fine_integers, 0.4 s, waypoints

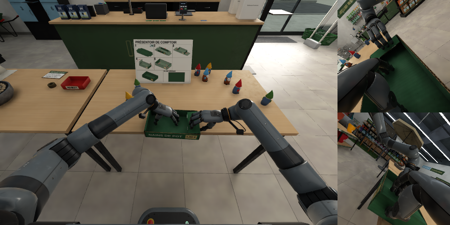R 503 -143 813, 4 46 -89, 7 88 46, 39, tips 17 19 124, 26 76 125, 6 74 124, -15 73 121. L 560 16 776, 2 -2 -100, -3 100 -2, 96, tips 18 10 121, 29 -106 123, 6 -110 124, -18 -107 121. Base. Head 0 48. Camera 125 -1 1345, 67 0 -74, 0 -100 0
50291,-14270,81261,1278,30238,7423,3915,1668,1907,12370,2613,7559,12511,560,7385,12425,-1495,7341,12079,56038,1572,77619,-502,31230,-255,9600,1783,957,12149,2911,-10638,12303,560,-11009,12366,-1801,-10720,12112,0,0,0,16,8386

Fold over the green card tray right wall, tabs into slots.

50344,-14315,78625,1335,31281,1442,3534,1693,2037,12366,2605,7371,12519,560,7328,12476,-1504,7330,12079,55794,1744,76284,-349,31456,116,8613,2059,813,12138,2899,-10467,12352,560,-10306,12688,-1840,-10649,12122,-1,0,4,-22,8372
